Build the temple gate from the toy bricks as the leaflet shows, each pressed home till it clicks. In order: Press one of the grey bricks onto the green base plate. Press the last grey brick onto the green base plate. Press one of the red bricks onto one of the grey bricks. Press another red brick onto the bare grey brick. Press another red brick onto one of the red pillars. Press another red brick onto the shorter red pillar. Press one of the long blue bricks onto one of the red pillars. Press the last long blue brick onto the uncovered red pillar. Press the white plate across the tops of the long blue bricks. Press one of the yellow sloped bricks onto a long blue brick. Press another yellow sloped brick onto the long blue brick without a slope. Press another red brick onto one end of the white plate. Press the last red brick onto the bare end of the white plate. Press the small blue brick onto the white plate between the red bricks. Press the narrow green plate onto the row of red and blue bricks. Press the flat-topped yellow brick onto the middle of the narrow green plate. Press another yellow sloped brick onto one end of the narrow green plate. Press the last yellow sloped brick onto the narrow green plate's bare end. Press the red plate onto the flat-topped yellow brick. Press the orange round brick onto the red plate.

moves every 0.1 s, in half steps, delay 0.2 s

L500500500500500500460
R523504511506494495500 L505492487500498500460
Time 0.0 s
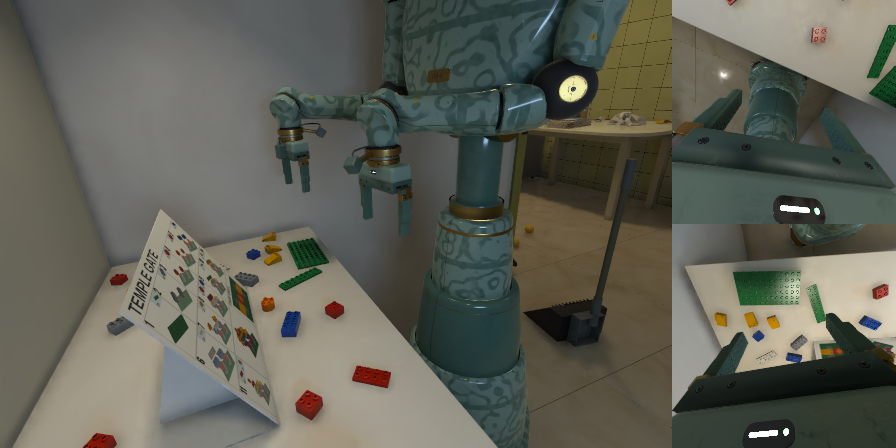C522 R463566486500600500550500414110e534512502 L516571416500600501450499587110e586511398

R558508527514486487500 L512478465500496500460
R585512541520482481500e534500552 L521464438500494500476
R591512545522480481500e535496558 L529456419500492500500
R594512547522478481500e540494558 L531448405500490500500
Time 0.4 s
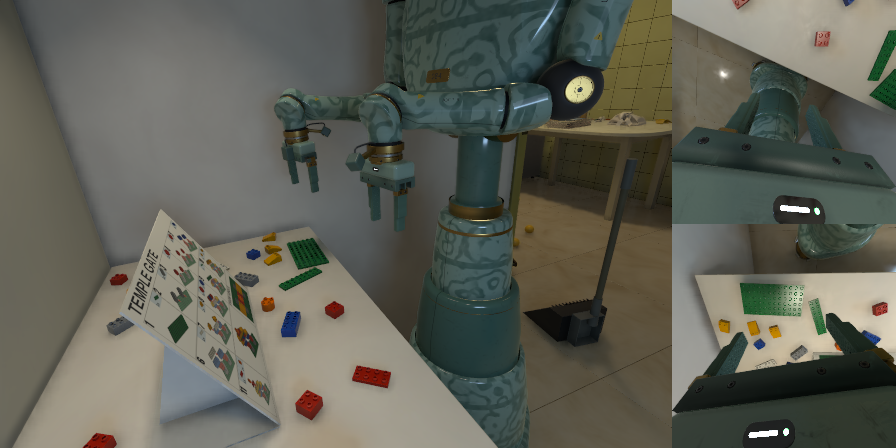C522 R471567489505600506556502417110e537513504 L517568412500600501449499586053e588511398

R593512550520476481500e543490557 L533446399500488500500
R594512552521476483500e547488555 L533444399499486498500
R594510552519474484500e550484551 L534444401499486498500
R594510552517474485500e555480549 L530448407499488498500
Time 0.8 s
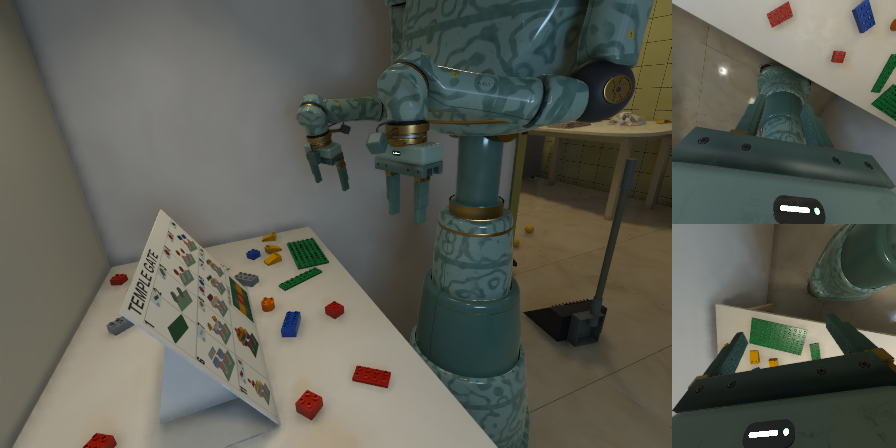C522 R492570500516595525571507430110e548511519 L524556389499600501441498581051e597512392

R593510553514474489500e560476544 L526454416499490498500
R593508553513472489500e568470543 L522464431499492498500
R590506552509472491500e571464541 L517472449
R591506554505470493500e577456540 L509482469
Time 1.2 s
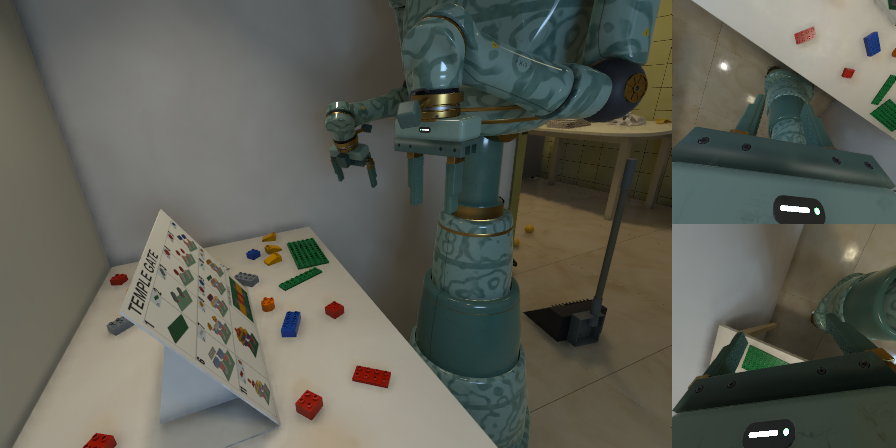C522 R509572510518591537582507443110e558507527 L529548374499600501436499577051e597512390

R589506554499470494500e580448541 L505492487498498501500
R565504542497478495500
R530502521
R506500504
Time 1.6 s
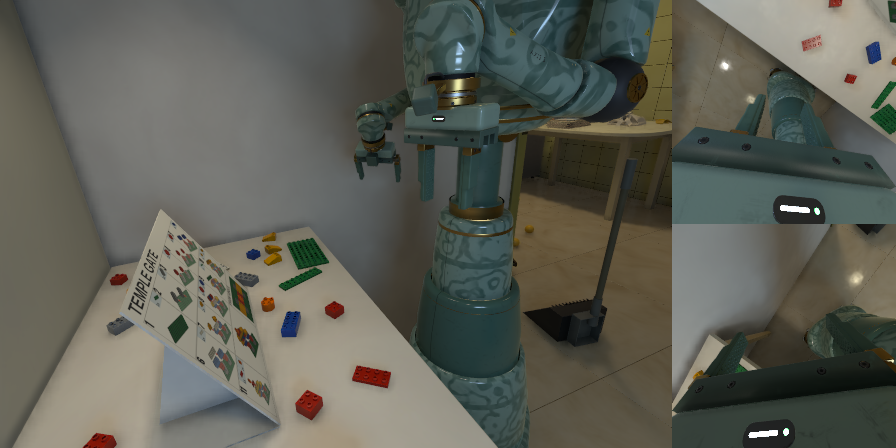C522 R529574521514589543593503463110e576496536 L531545368499600501434499575051e597512390

R497498499500500500500
hold
hold
hold
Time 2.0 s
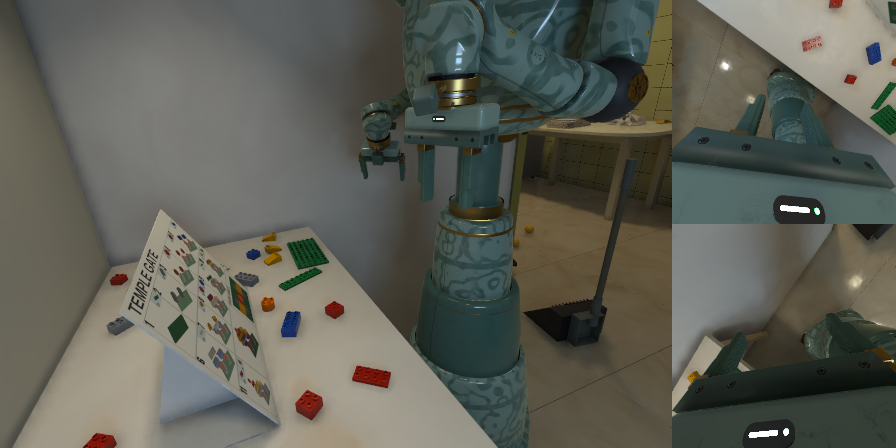C522 R529573522513589543593503464110e577496537 L531545368499600500434499575051e597512390

R500502500
R500506500 L498506501
R500514500e498514501 L500514500e499514498
R502524499e499526503 L500524500e497528499
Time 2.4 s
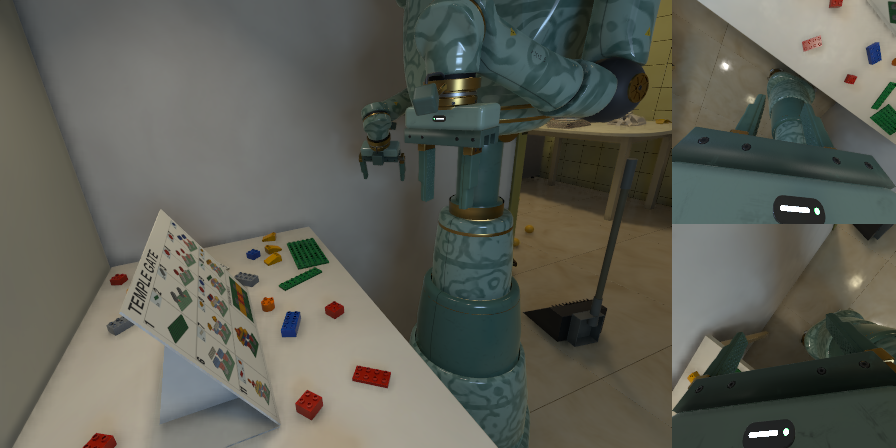C522 R530574522513589543593503464110e577496536 L531545368499600500434499575051e597512389

R502534499e499538503 L500534500e495540503
R500542500e500542500 L500542500e498544501
R500550500e500546496 L500552500e503544496
R500556500e499546494 L500556500e506544490
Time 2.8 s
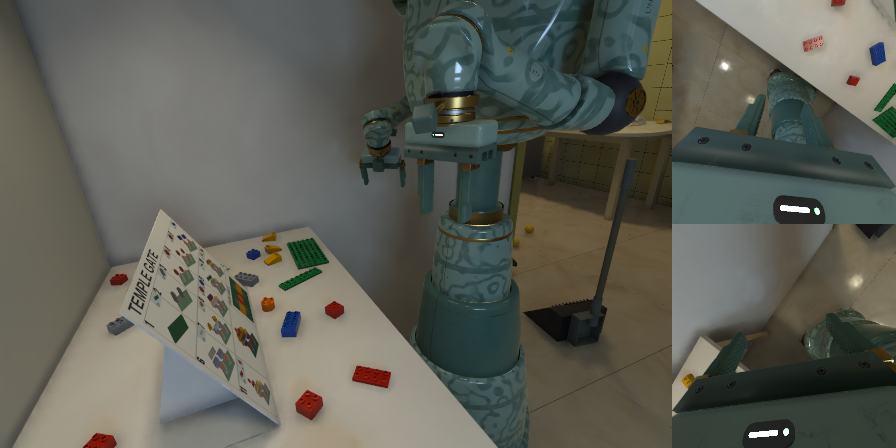C522 R530581522514589543593503464110e577503537 L531552368499600500434499575051e597519389

R500548500e500544496 L500550500e502542495
R500544500e499542498 L502544499e499544498
R500540500e500542500 L500540500e498544501
R500544500e500544500 L501544502e497544499
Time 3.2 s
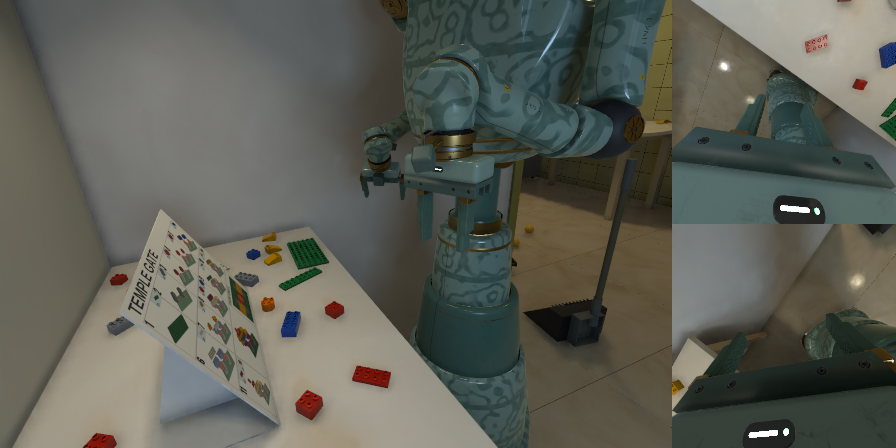C522 R530591522513589543593503464110e577512536 L531563368499600500434499575051e598529388

R500544500e499544498 L500546500e499544498
R502546499e499542498 L500546500502500499500e499544498
R502542499e499540498 L500542500e497544499
R500544500e499542498 L500544500e500544500
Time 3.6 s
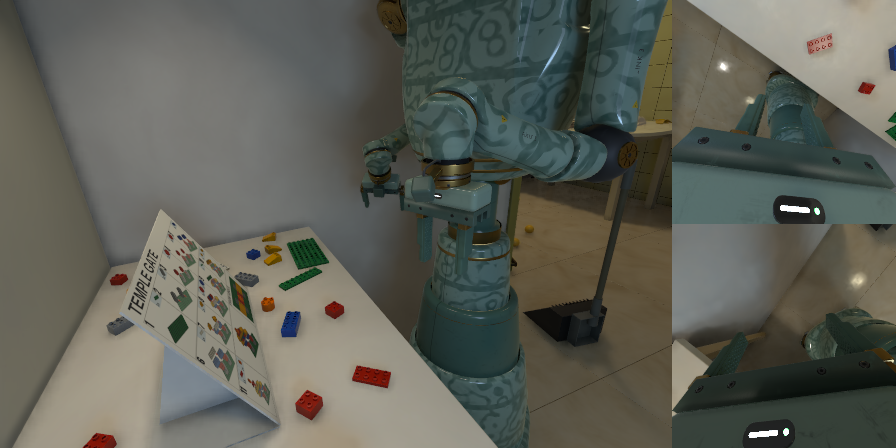C522 R530601522514589543593503464110e577521536 L531572368499600501434499575051e598538388

R501542502e499540498 L500542500e498544501
R500540500e500540500 L500540500e499544503
R500540500e499540498 L500540500e499544503
R500544500e499542498 L500544500e500544500
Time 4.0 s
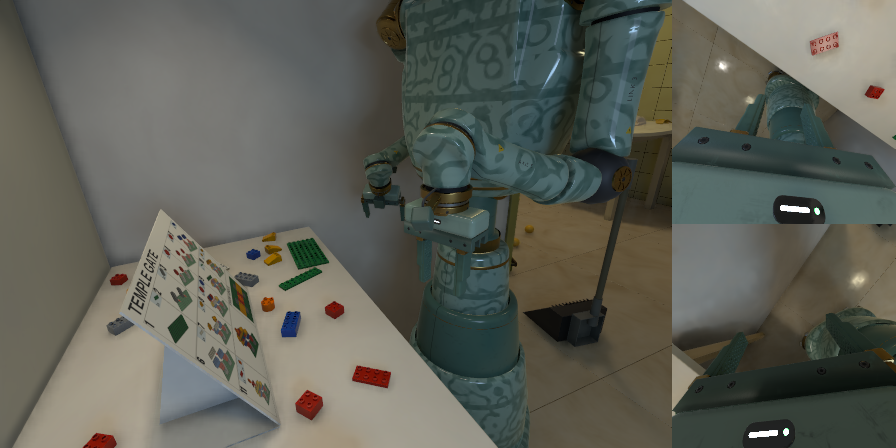C522 R530610522514589543593503464110e577529535 L531581368500600501434499575051e598547388

R500544500e499540498 L500544500e500544500
R500542500e499540498 L500542500e500544500
R500542500e499540498 L500542500e500544500
R502542499e499540498 L503542501e500544500
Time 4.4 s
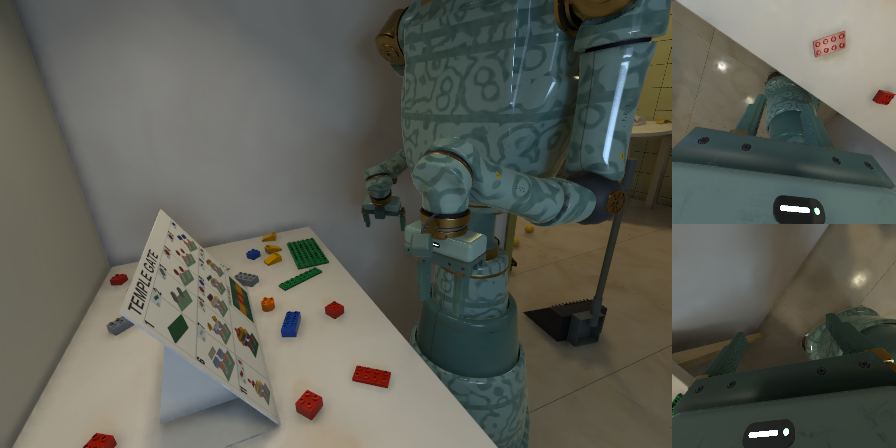C522 R530619522514589543593503464110e576538535 L531590368500600501434499575051e598556388

R500540500e499538498 L502542499e499544503
R500540500e499538498 L500542500e498544501
R500542500e499538498 L500540500e498544501
R500538500e498538501 L500536500e495544504
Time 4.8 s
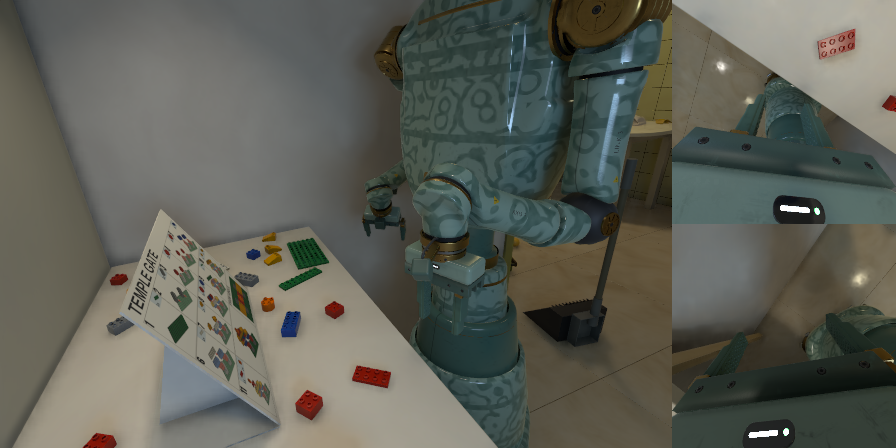C522 R530628522514589543593503464110e576546535 L531599368500600501434499575051e598565388

R500528500e499534503 L500528500e491544513
R500518500e499522503 L500518500e492530511
Re500510500
hold
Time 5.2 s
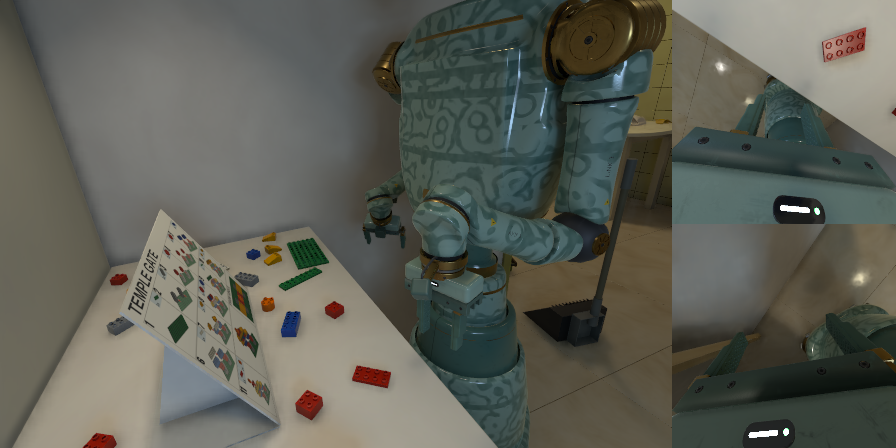C522 R530634522514589543593503464110e576552535 L531605368500600501434499575051e596574390

hold
hold
hold
B500500499
B502500494
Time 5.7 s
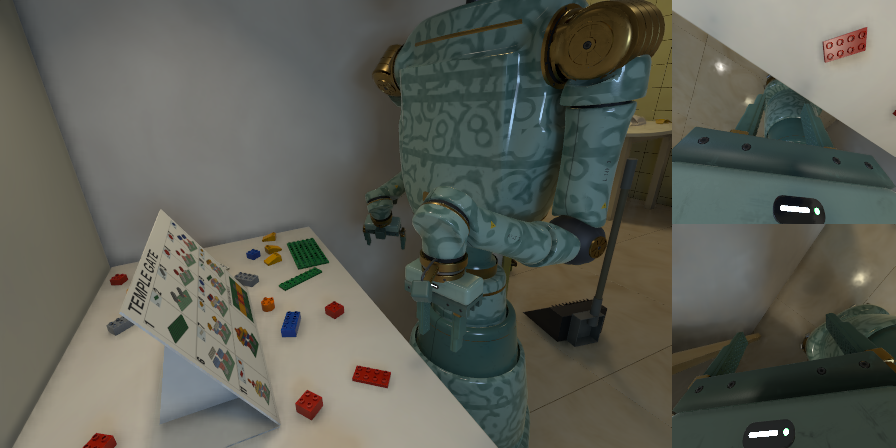C522 R530634522514589543593503464110e576552535 L531605368500600501434499575051e596574390

B504501486
B506502478
B507502470
R500500500 L500500500 B509502462
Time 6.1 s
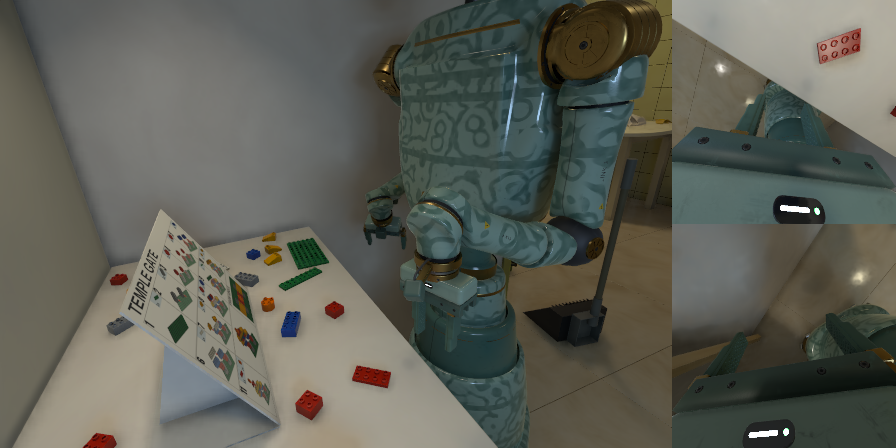C522 R531634523515589542592503460110e578553534 L527605369500600501437499578051e593574388

B512502455
B514503448
B515504442
B516504435
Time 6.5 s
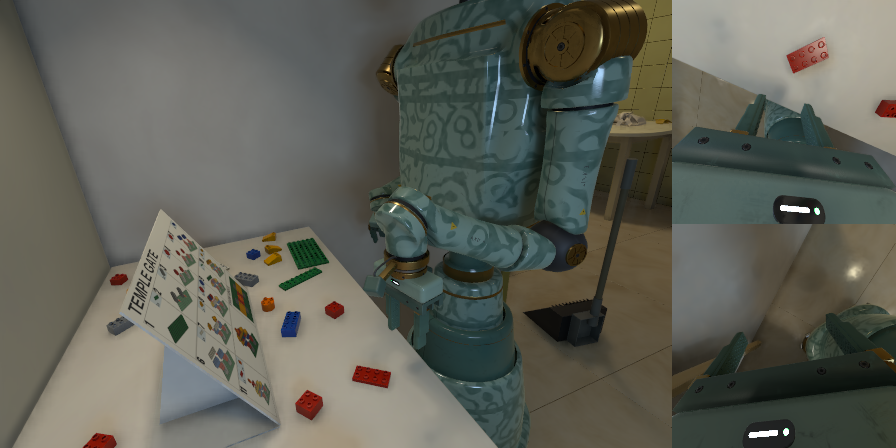C522 R536634525519589540587503451110e583553531 L516605372500600501446499584051e585574385

L500500500498500501500 B518503431
B519503426
B520504422
B521505418
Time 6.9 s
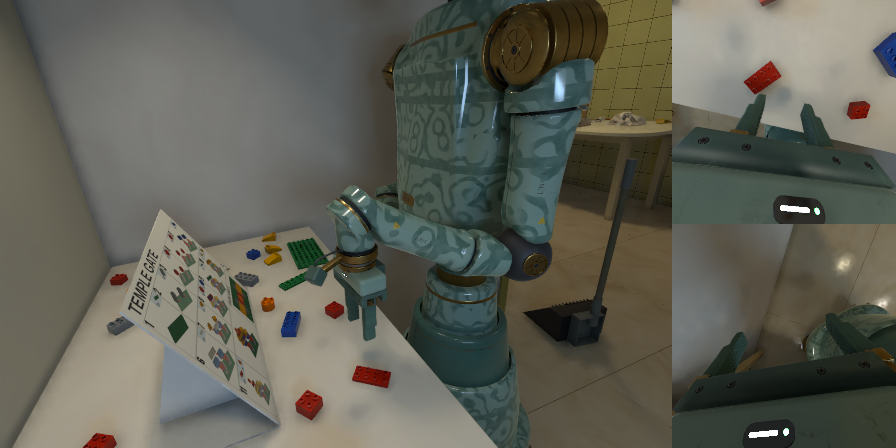C522 R546634527528589535575503433110e594553522 L494605382500600500465499594051e562574379

B522505415
B522504414
B523504412
B523504412
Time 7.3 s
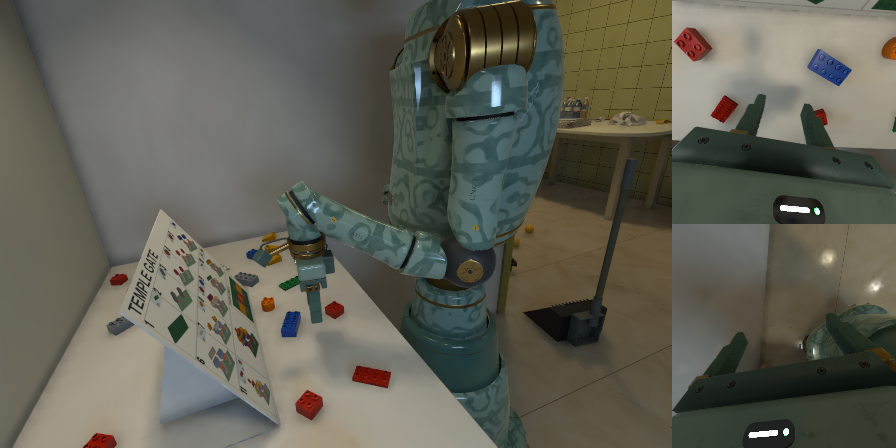C522 R558634526535589528556503417110e603553510 L472605398500600501488499599051e538574379

B523504412
B522504414
B522504417
B521504419
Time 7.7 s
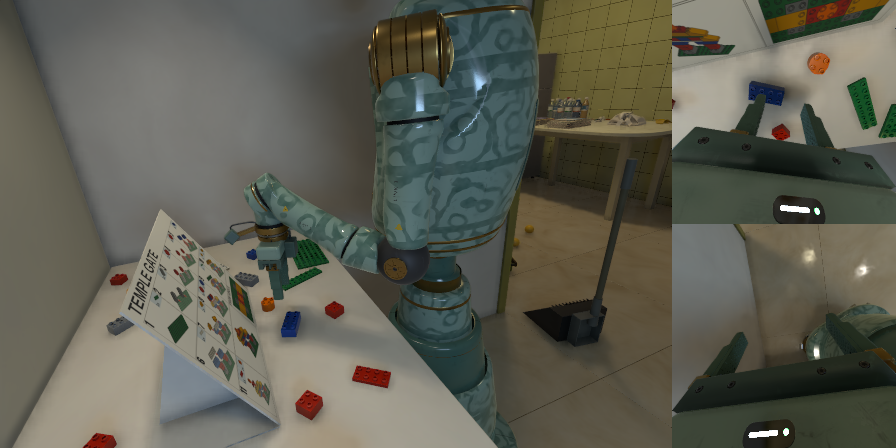C522 R569634523541589518534503406110e610553496 L454605421500600501514499599051e514574386

B520504421
B519504427
L502498499 B518504431
B516504436
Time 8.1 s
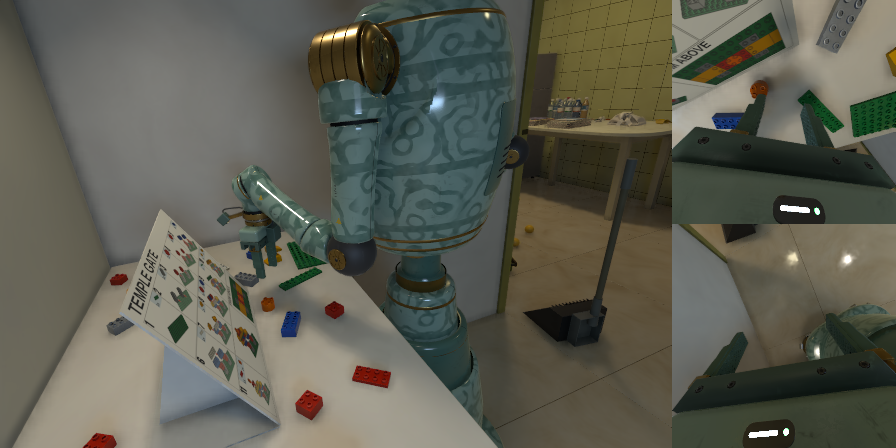C522 R579634517544589508512503401110e612553482 L444605444500600501536499593051e493574397

B515503441
B513503449
B512503456
B510502463
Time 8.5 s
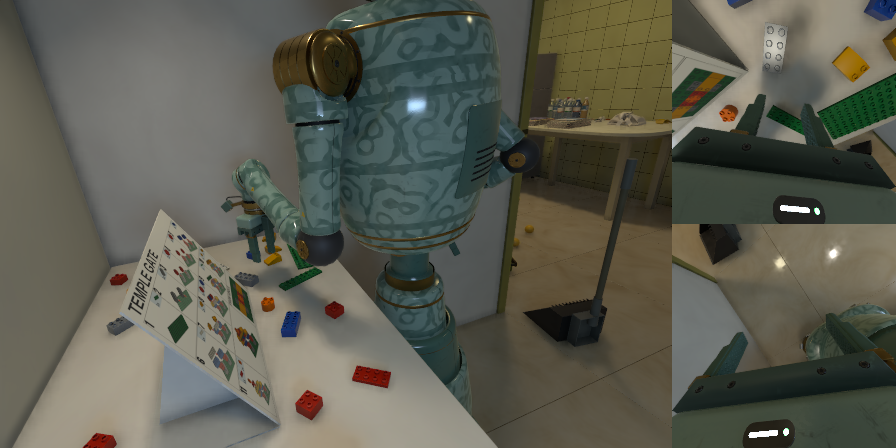C522 R585634512545589500494503400110e612553471 L439605463500600501551499586051e480574408

B508502469
B505501477
B503501486
B502500493
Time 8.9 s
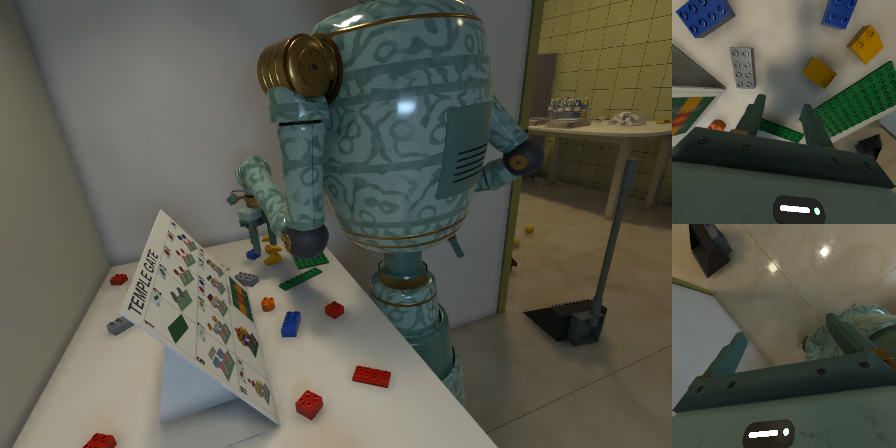C522 R588634508545589496485503401110e611553466 L438605473500600500559499581051e474574414

hold
hold
hold
hold
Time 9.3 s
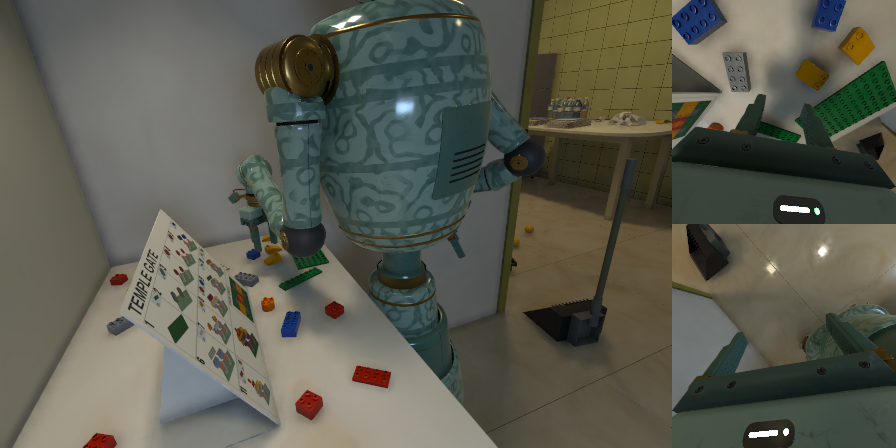C522 R588634508545589496484503401110e611553465 L438605475500600501560499580051e473574415

L486504485500496500500
L471508468500490500500
L456512450500482500500
L448516443500478500500
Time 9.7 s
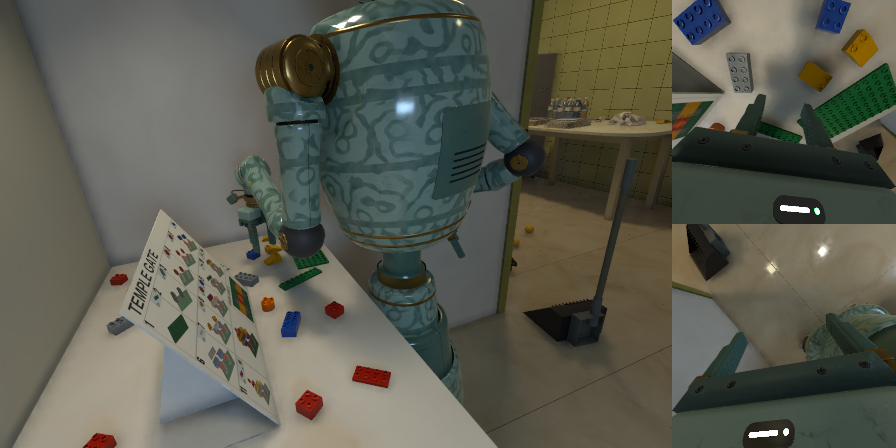C522 R589634508545589496484503401110e611553465 L435606472500600501557499582051e472574413

L449518445498478501500
L457522454498482501500
L473526471500488500500
L486528485501492502500
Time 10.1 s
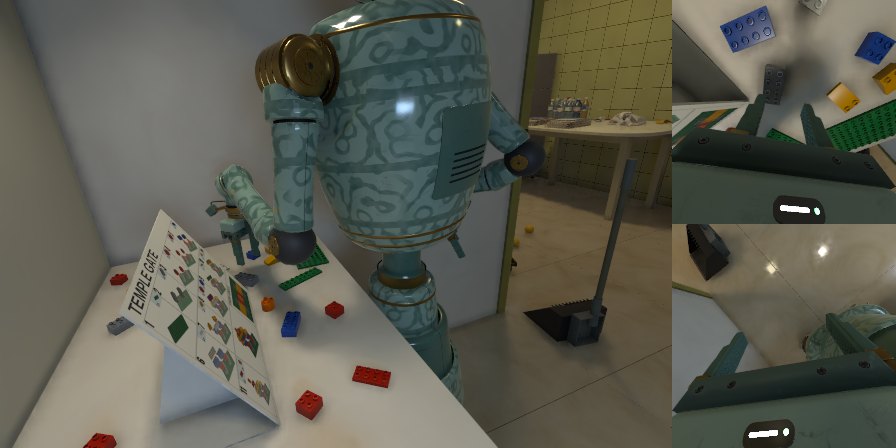C522 R588634508545589496484503401110e611553465 L426610461500600500545500589051e468573405

L496520495
hold
hold
hold
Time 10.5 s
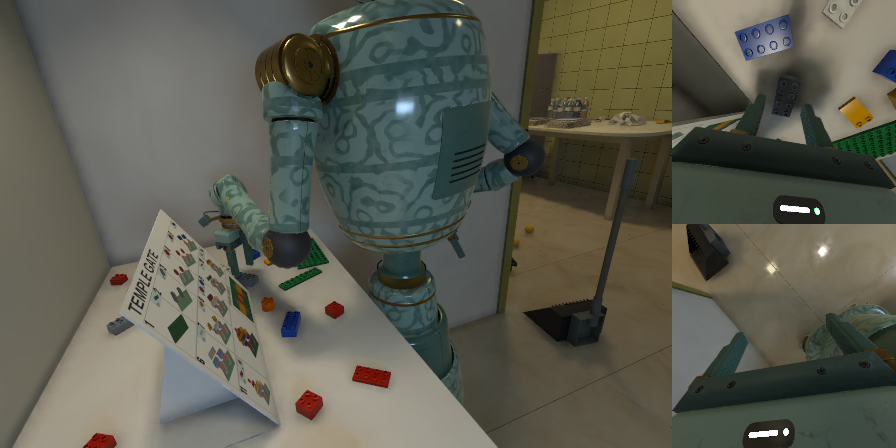C522 R589634508545589496484503401110e611553465 L424614459500600500542500591051e467572402

hold
L503510501
L505520502500502500500
L504530503
L501534502
L500530500
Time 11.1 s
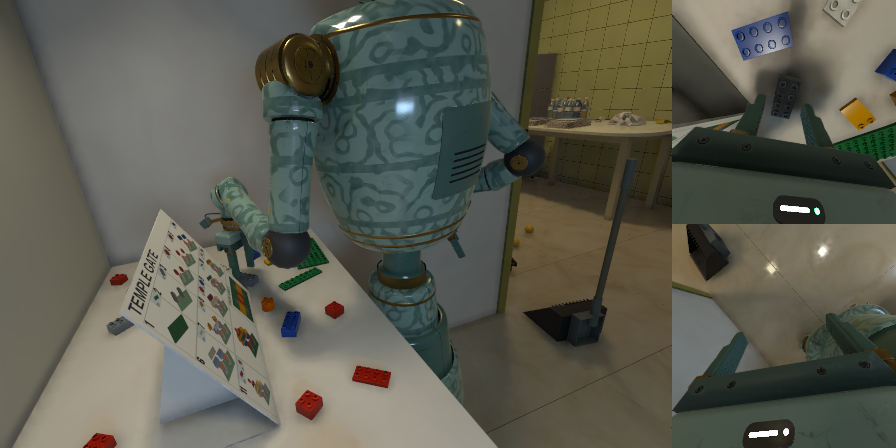C522 R589634508545589496484503401110e611553465 L424616459500600500542500591051e467572401

L500520500
L500510500
hold
hold
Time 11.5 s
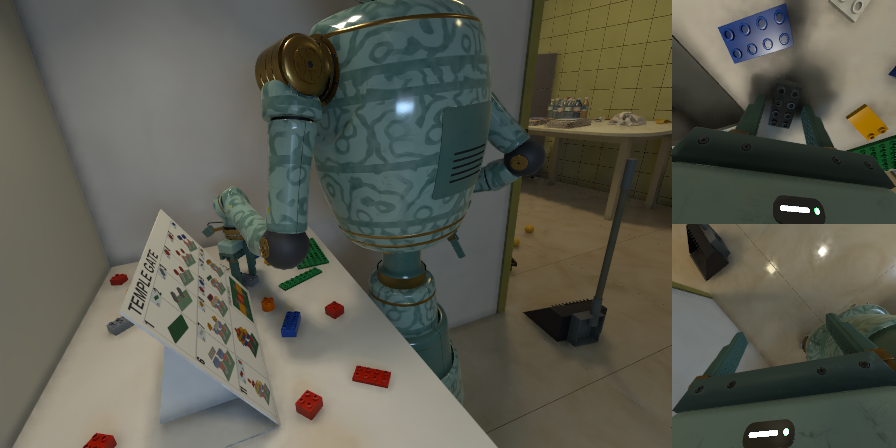C522 R589634508545589496484503401110e611553465 L424623459500600500542500591051e466572400

L500498500500500500460
L500498500500500500460
L500500500500500500460
L500500500500500500490
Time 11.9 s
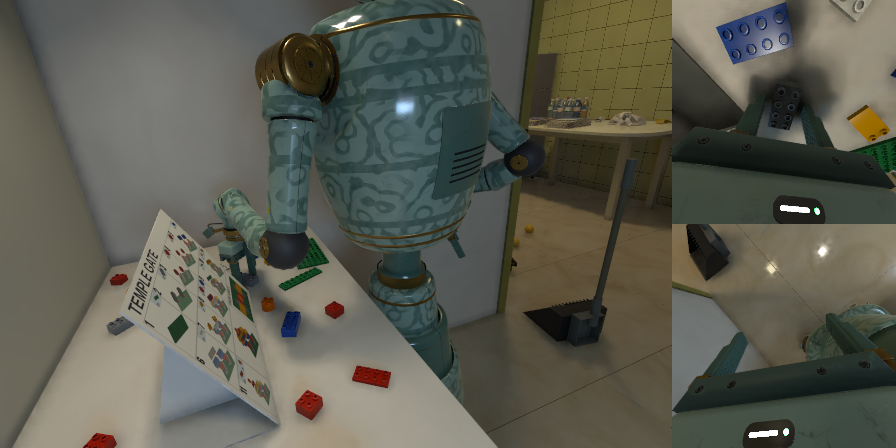C522 R589634508545589496484503401110e611553465 L424623459500600500542500591034e466572400

L500496500500500500490
L500474500500500500490
L503452501500502500500
L505444502500514500500
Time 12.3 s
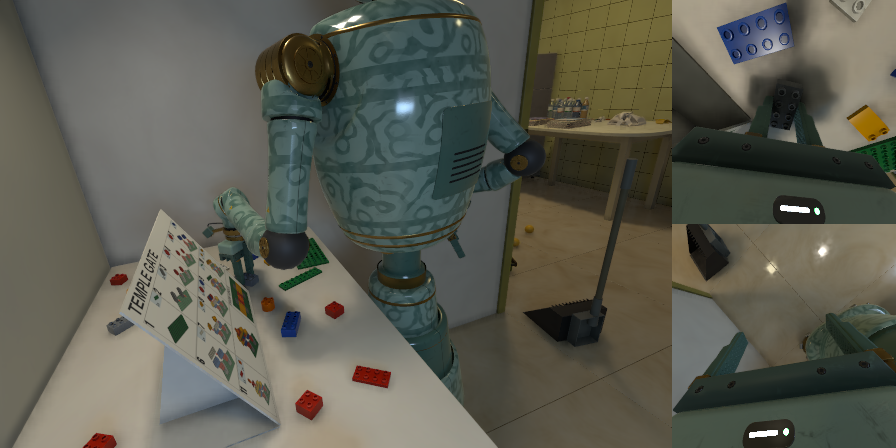C522 R588634508545589496484503401110e611553465 L424621459500600500542500591031e466572400

L507448505499526498500
L514458511499536498500
L523470515499538498500
L528484517498538501500
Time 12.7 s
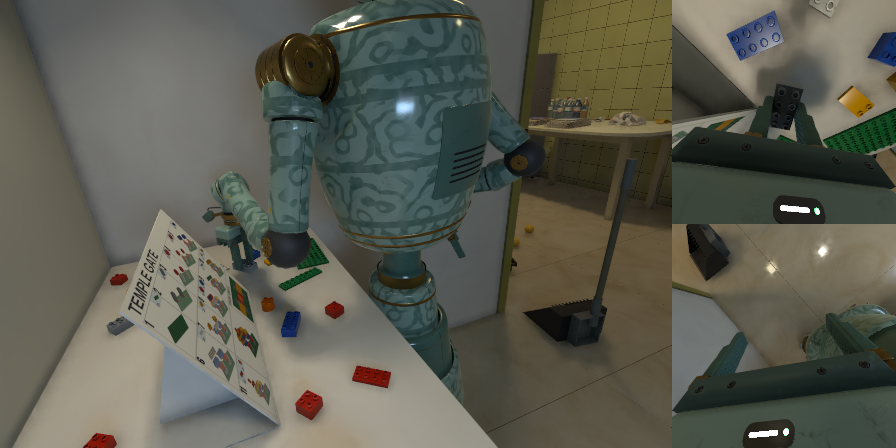C522 R589634508545589496484503401110e611553465 L425611460500600500553500584031e467572402

L529492519500538500500
L527496518500538500500
L527498518499538498500
L527500518499538498500
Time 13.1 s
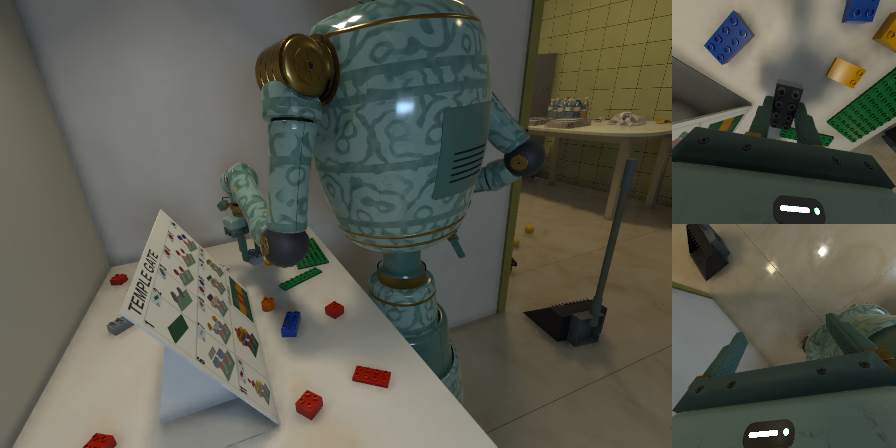C522 R589634508545589496484503401110e611553465 L432608464500600500577500564031e465572403

L526500516500538500500
L526500516502538499500
L526500516502538499500
L526500516500538500500
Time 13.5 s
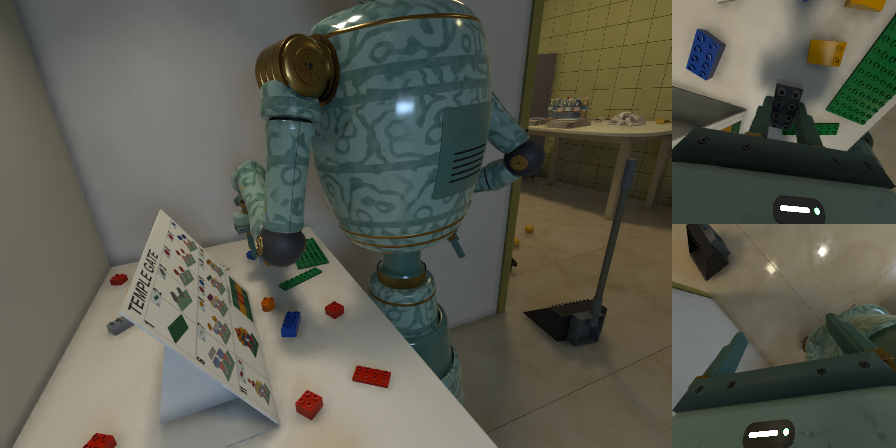C522 R589634508545589496484503401110e611553465 L437608467500600500590501543031e464572403

L523498515500538500500
L523498515499538498500
L523500515499538498500
L523500515500540500500
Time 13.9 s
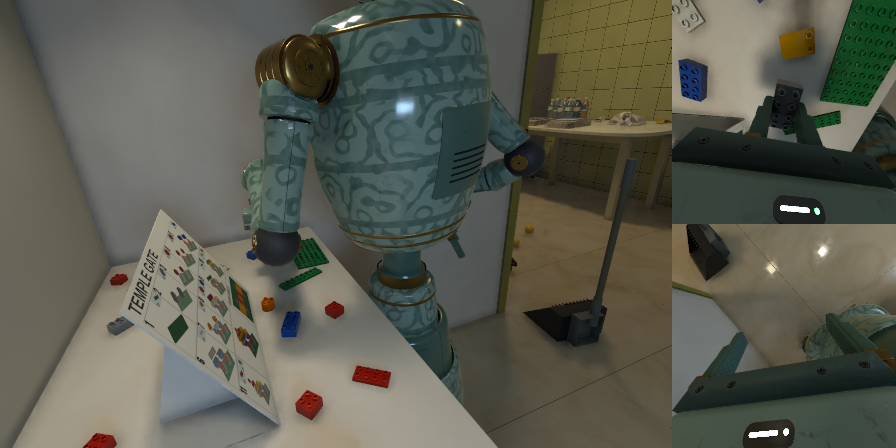C522 R589634508545589496484503401110e611553465 L442608471500600500599500513031e461571403

L523500515500538500500
L523500515500538500500
L523500515500538500500
L523498515502538499500
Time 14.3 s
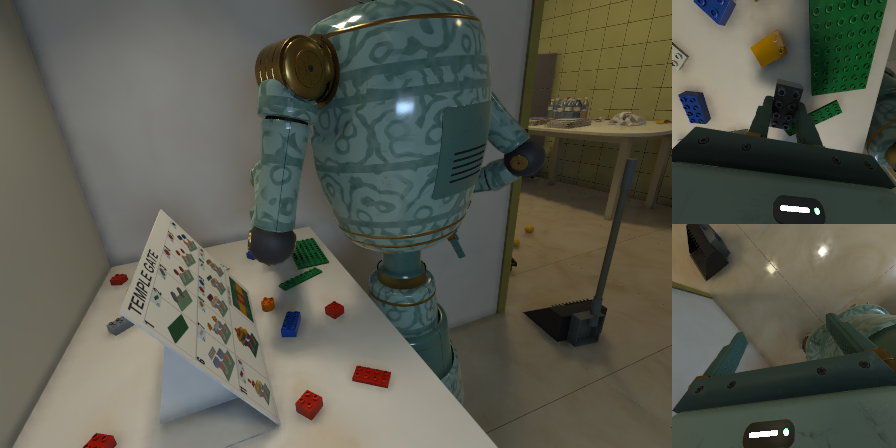C522 R589634508545589496484503401110e611553465 L447608474500600500599500486031e459571405

L525498515501538497500
L526500516499538498500
L524500517500538500500
L524500517500538500500
